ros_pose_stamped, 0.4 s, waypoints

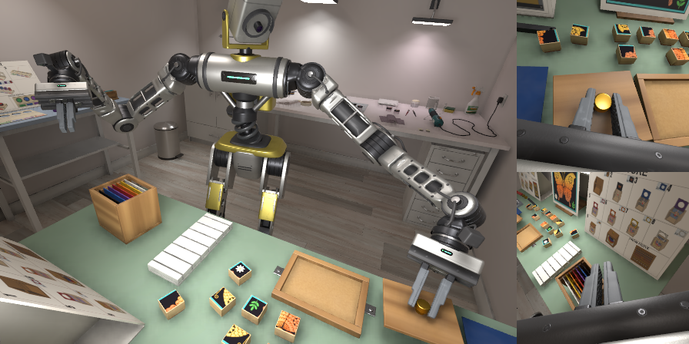R 471 -311 280, 62 53 -57, 65 -76 0, 5. L 556 516 66, 69 -33 -65, -44 -90 0, 23. Base. Camera 943 281 501, -86 -21 -47, -26 97 5
right_pose: {position: {x: 0.4715, y: -0.3106, z: 0.2802}, orientation: {x: -0.832, y: -0.305, z: -0.434, w: 0.160}}
right_gripper: {position: 0.0049}
left_pose: {position: {x: 0.5560, y: 0.5156, z: 0.0660}, orientation: {x: 0.884, y: -0.205, z: 0.411, w: 0.094}}
left_gripper: {position: 0.0227}
base: {forward: 0.0000, left: 0.0000, turn_left: 0.000}

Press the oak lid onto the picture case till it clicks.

right_pose: {position: {x: 0.4712, y: -0.3107, z: 0.2802}, orientation: {x: -0.832, y: -0.305, z: -0.434, w: 0.160}}
right_gripper: {position: 0.0075}
left_pose: {position: {x: 0.5544, y: 0.5056, z: 0.1599}, orientation: {x: 0.883, y: -0.205, z: 0.412, w: 0.094}}
left_gripper: {position: 0.0002}
base: {forward: -0.0001, left: 0.0001, turn_left: 0.000}
